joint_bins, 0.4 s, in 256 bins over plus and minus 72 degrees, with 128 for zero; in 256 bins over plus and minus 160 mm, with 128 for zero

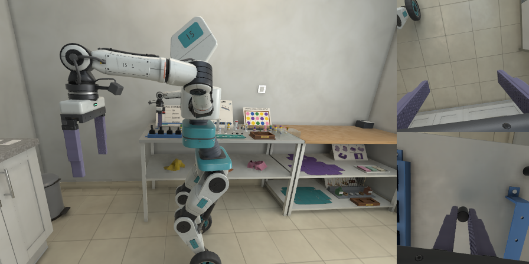R joints 75 98 -80 107 -90 84 11, 327 -520 65, 0 0 -100, -3 -100 0, 20. L joints -12 115 10 72 114 -95 -12, 386 600 244, 0 0 -100, 0 100 0, 128. Torso joints 321. Base. Camera 146 1085 469, -10 -96 -28, -100 9 4

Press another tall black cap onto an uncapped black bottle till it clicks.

135 118 144 138 134 150 149 1 128 128 128 128 128 128 128 255 128 128 128 128
